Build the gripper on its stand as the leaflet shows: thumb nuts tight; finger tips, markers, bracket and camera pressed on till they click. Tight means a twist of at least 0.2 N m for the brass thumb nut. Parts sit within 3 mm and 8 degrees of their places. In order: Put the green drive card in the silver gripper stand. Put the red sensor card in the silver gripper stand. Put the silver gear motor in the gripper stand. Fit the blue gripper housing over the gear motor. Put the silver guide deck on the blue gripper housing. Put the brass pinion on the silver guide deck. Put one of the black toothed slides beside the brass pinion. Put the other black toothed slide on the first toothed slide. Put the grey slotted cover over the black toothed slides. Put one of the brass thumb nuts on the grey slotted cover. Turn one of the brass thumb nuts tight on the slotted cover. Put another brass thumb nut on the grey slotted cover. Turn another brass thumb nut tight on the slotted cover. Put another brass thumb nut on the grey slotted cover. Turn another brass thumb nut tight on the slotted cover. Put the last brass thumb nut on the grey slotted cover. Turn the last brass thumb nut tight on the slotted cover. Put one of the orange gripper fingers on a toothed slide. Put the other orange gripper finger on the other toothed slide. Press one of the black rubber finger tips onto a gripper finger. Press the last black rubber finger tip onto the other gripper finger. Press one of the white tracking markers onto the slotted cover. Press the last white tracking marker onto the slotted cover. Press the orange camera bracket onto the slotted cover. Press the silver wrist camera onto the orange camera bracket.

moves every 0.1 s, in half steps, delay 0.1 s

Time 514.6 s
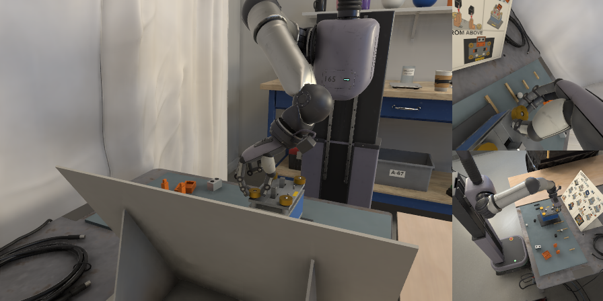C518 R515570397500600500407500537018t512524604i521555605m505554605r492536547e522484450

R502498502500586500500t503514496i498492498m500494498
R504498503500552500500t501505499i499497499m500498499
R504496503500526500500t500499500i500501500m500501500
Rt500498500i500502500m500502500
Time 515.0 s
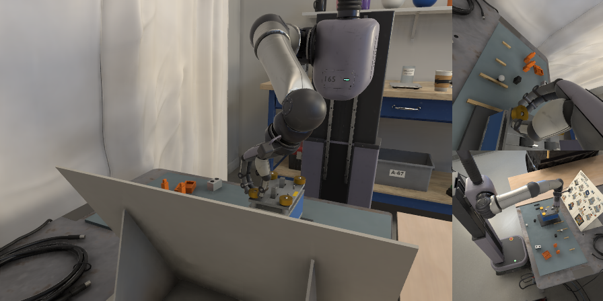C518 R515570397500600500441500581018t513524604i520555605m505555605r492536547e526495446

R502498500t500497500i500503500m500503500
Rt500497500i500503500m500504500
Rm500503500
Rt500498500r500499503
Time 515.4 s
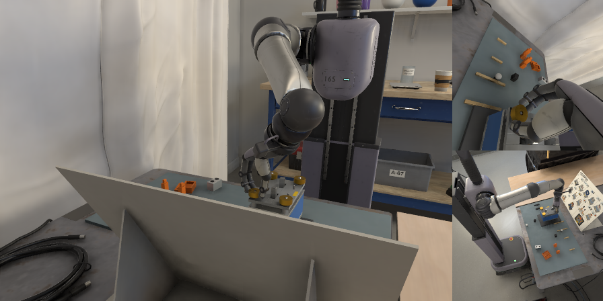C518 R515570397500600500445500583024t512521604i520558605m505558605r492536547e526497446

R502498502500496502500r500498505
R502490502500480502500r500498506
R500480502500456500500r500499505
R500472500500422500500r500500504
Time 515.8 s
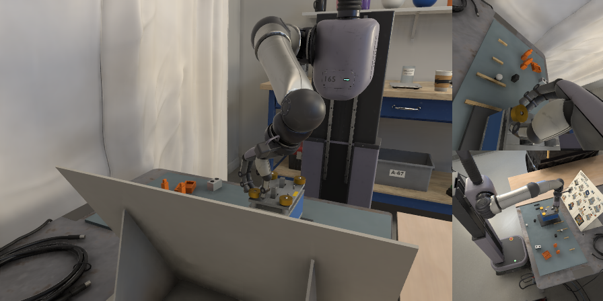C518 R515569397500600500441500581027t512520604i520560605m505559605r492534551e526495446

R502470502500396500500
R504476503500378500500
R504486503500372500500
R504494503500370498500
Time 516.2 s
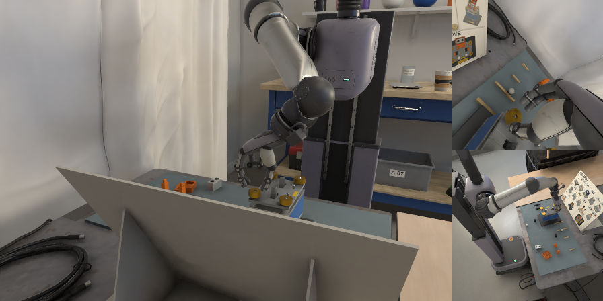C518 R515565397500600500407500538028t512520604i520560605m505559605r492534555e521482451

R504498503500370498500
R503498505500368500500
R503498505500368500500
R504500503500370500500
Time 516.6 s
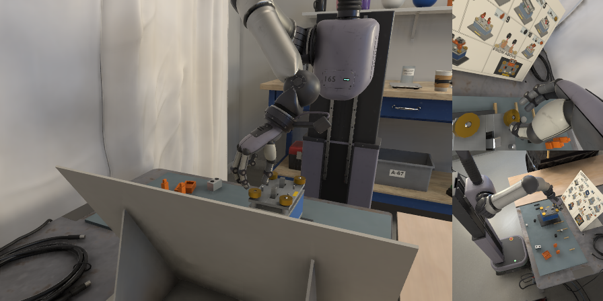C518 R515565397500600500409500460028t512520604i520560605m505559605r492534555e513472460

R504500503500370498500
R502500502500370500500
R500498502500370500500
R500498500498370500500
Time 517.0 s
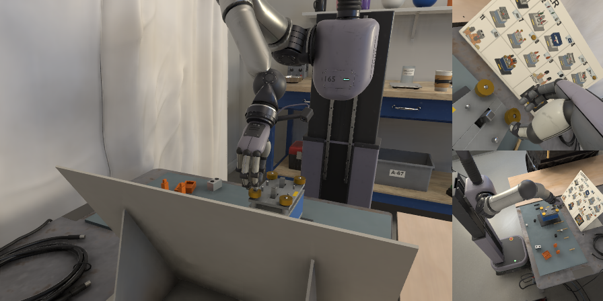C518 R515565398500600501465501406028t512520604i520560605m505559605r492534555e504468470

R499496496498370500500
R500504498500370500500
R500514500502372500500e527544446
R501524504502390498500e512562451
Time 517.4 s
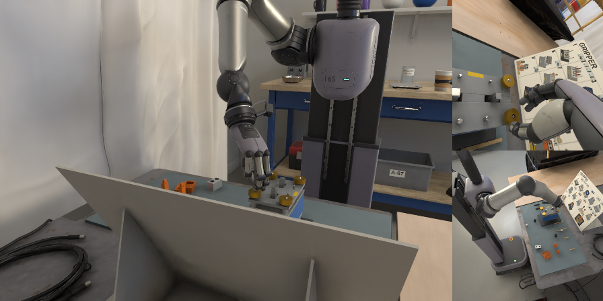C518 R515565397499600499543500410028t512520604i520560605m505559605r492534555e509466466

R501526504502412498500
R504518503502446498500
hold
hold
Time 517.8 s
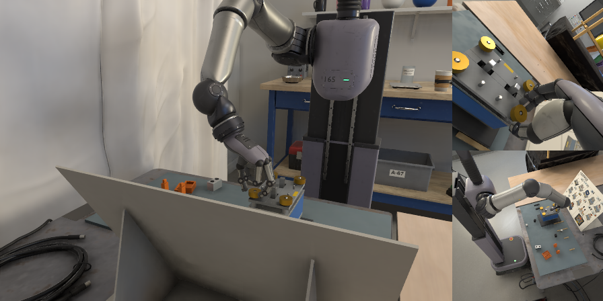C518 R514569397500600500585500447028t512520604i520560605m505559605r492534555e511476459

hold
hold
Rt500505500i500494500m501495500
hold
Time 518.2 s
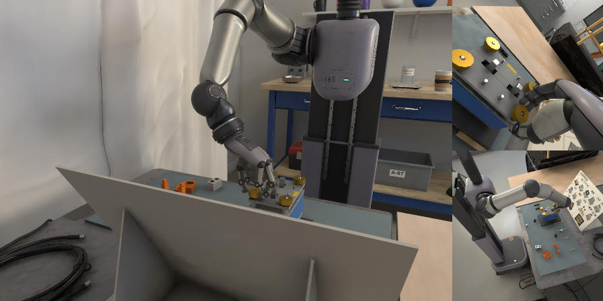C518 R515570397500600501587500450028t512520604i520560605m505559605r492534555e511477459

Ri500494500m500495500
Rt500499500i499496500m500499500
Rt501506499i499496499m500497499
Rt501512497i499494498m500494498r500500498
Rt502518494i499492497m499492496
Rt501511497i499494498m499494498r500500498
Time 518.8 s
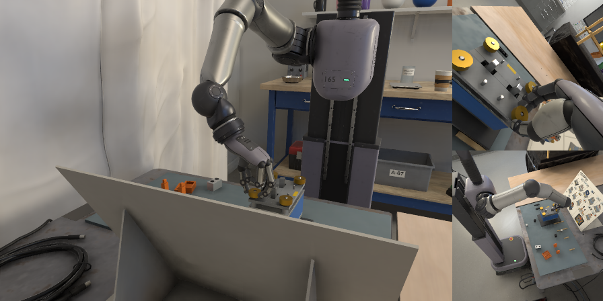C518 R515570397500600501586500450019t513523604i520554606m506555605r492534554e511477459

R502498500498510500500r500500498
R502498500498530500500r500500498
R502498500500560500500r500500498
R502498500500592500500
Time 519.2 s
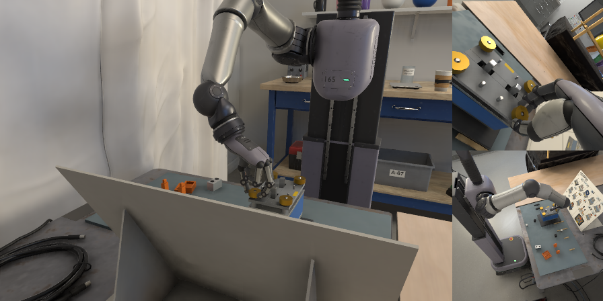C518 R515570397500600500581500441018t513524604i520554605m505555605r492534552e511476459

R502498500500614500500t500510497r500500498
R502500500500624500500t500513496r500500498
R504500503502626500500t501516495i499493498m500494497
R502500502502628500500t501517495m500494497r500501498
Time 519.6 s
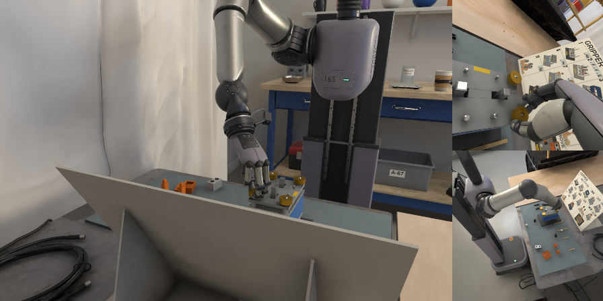C518 R515570397501600499526499403018t512523604i520553605m505554605r492534550e506470466

R500498502502630502500t502518495i499493498m500492497
R500498502500630502500t503516495r500501498e496540481
R500498500500630502500i498492498m500490497
R500498500500630502500
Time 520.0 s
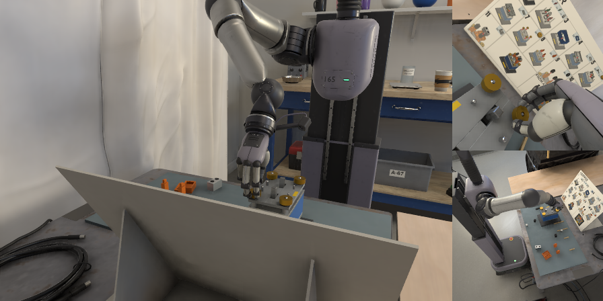C518 R515570397501600500450501413018t511524604i521554605m505556605r492535548e499477470

R502498502500632502500
R502498502500632502500
R502498502502632502500
R502498502502630502500
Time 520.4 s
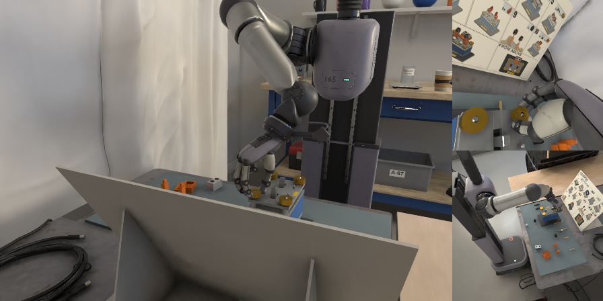C518 R515570397501600500403501476018t512524604i520553605m505555605r492535547e508481459

R502498502502630502500
R504498503500630500500
R504498503500622500500
R504498503500600500500
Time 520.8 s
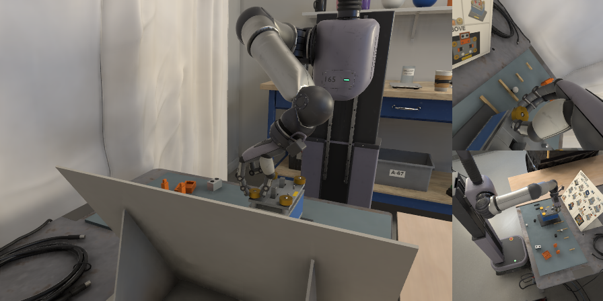C518 R515570397500600500415500553018t512524604i520553605m505555605r492535547e517491450

R504498503500572500500t502510497i499495498m500495498r500501500
R504498503500540500500t500502500i500499500m500499500r500501500
Rt500499500i500501500m500501500r500499500
Rt499498500i500502500m500503500r500499500
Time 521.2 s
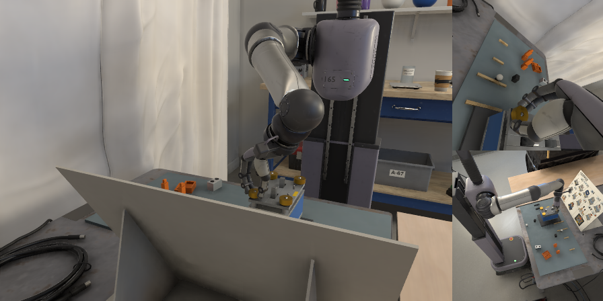C518 R515570397500600500444500583020t512523604i520554606m505555606r492536547e523499447

Rt499497500i500503500m500504500
Rt499497500i500503500m500504500
hold
Rt500499500
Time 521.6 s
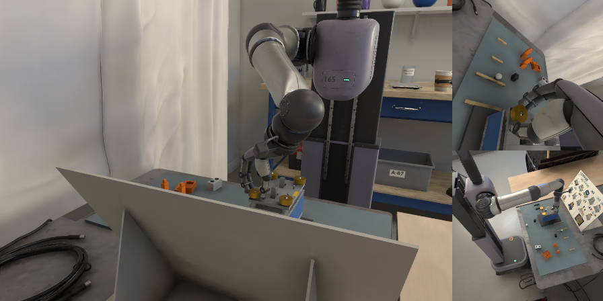C518 R515570397500600500444500583027t512519604i520558606m505560606r492535547e523500447

Ri499502500r500499503
Rt501500500r500499505
R502494500500492500500r500498505
R502486500500472500500r500499505
R502476500500444500500r500500504
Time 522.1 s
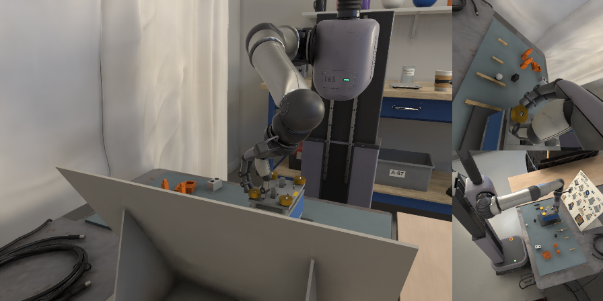C518 R515570397500600500443500582028t512519604i520560606m505560606r492534551e523499447

R502472502500412500500
R502474502500388500500
R501482504500374500500
R501490504500370500500
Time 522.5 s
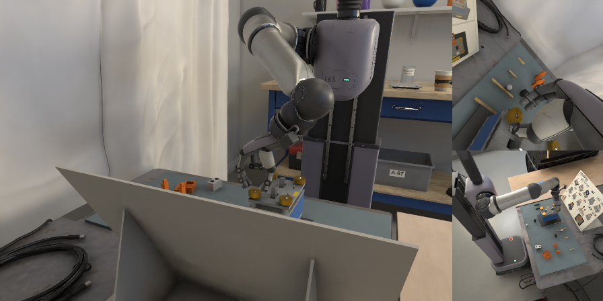C518 R515566397500600500412500548029t512519604i519560606m505560606r492534555e518489451

R503496505500368500500
R504498503500370500500
R504498503500370500500e435470568
R504498503500370498500
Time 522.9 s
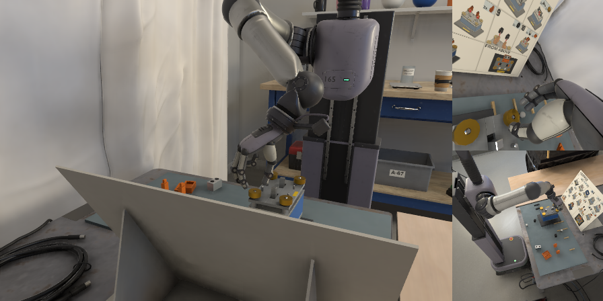C518 R515565397500600500404500471029t512519604i519560606m505560606r492534555e508479460

R503500505500370498500
R501500504500370500500
R502500502500372500500
R504500503500380498500e507464518
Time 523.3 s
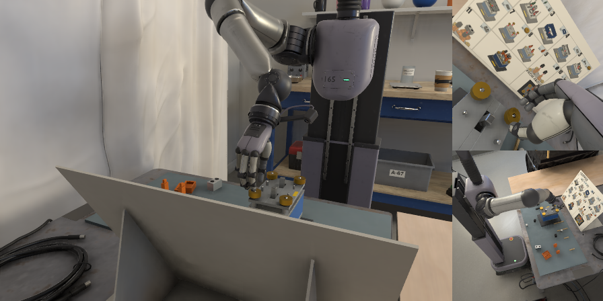C518 R515565398500600501454501411029t512519604i519560606m505560606r492534555e498476472

R503498496496406499500e557440473
R498492491494432499500
R497492493498448500500e600446441
R498492498500452500500e570476457
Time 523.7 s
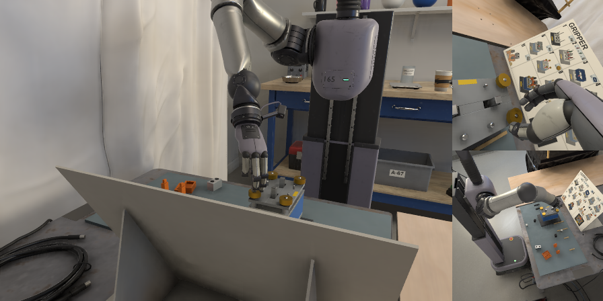C518 R516566398500600500514500401029t512519604i519560606m505560606r492534555e505467470

R500496502500450500500e539498471
R500506502500430500500
R502516500500404500500
R502524500502400500500
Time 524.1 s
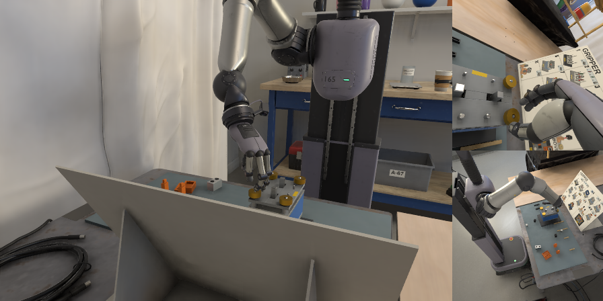C518 R515565397500600499546499411029t512519604i519560606m505560606r492534555e514465463

R502528502502412500500
R501520504502444500500
R502510502500472500500
hold
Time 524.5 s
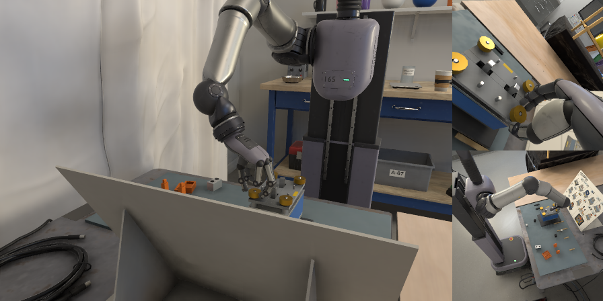C518 R515569397500600500585500447029t512519604i519560606m505560606r492534555e514475457

hold
hold
Rt500505500i500493500m500494500
hold
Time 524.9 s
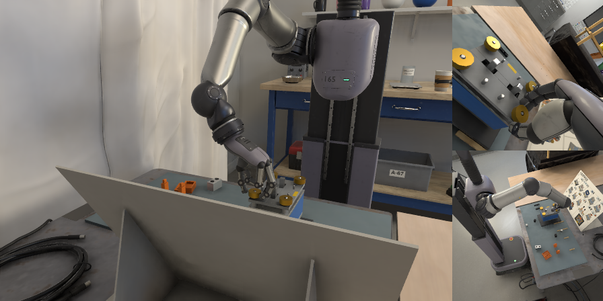C518 R515570397500600500587500450028t512519604i519560606m505560606r492534555e514476457

Rt500505500i500493499m500494499
R502498502t500504500i500498499m500499499
Rt500504499i500495499m500497499
Rt501510497i499492498m500494498r500500498
Rt502516495i499488497m500490497
Rr500500497
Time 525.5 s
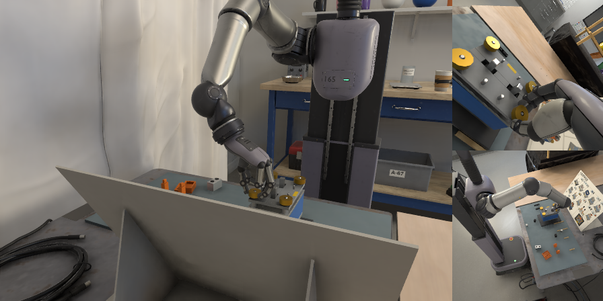C518 R515570397500600500587500450019t513524604i520555606m505555606r492534554e514476457

R502498502500508500500t502516495i498488496
R502498502500528500500r500500498
R502498502500556500500r500500498e499468516
R502498502500590500500r500500498
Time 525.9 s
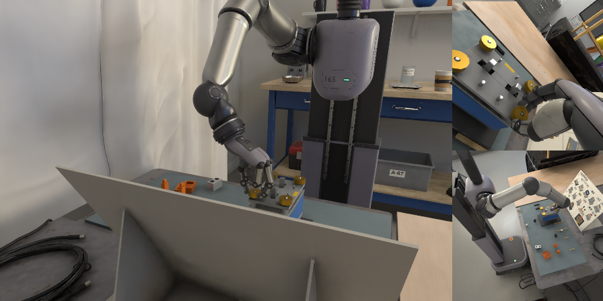C518 R515570397500600500581500442018t512524604i520554606m506554605r492534552e514475457

R502498502500608500500
R502498502500608500500m499492497r500500498
R503500505502598500500
R505500505504594501500e390560578
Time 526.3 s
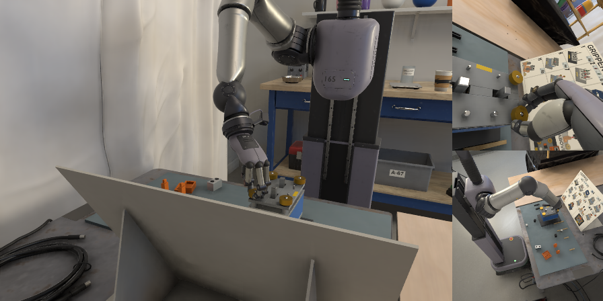C518 R515570397500600499533499406018t512523604i520554605m506553605r492534550e510469464

R503498505504606501500t504517495i499490497r500501498
R499496504500620502500
R500496502498630502500
R502498500497632504500
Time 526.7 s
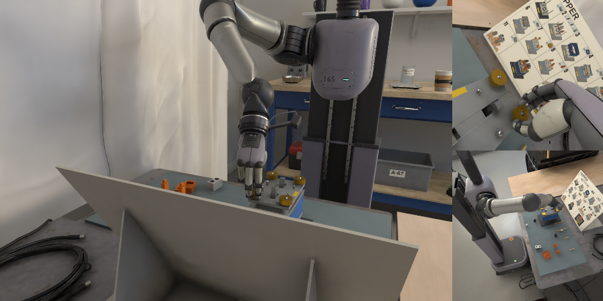C518 R515570397501600502468502405017t511525604i521555606m505554606r492535548e495479473

R504498501498632502500t505516495i497488496r500501499
R504498501497630504500
R504498499499630504500
R504498499500630502500
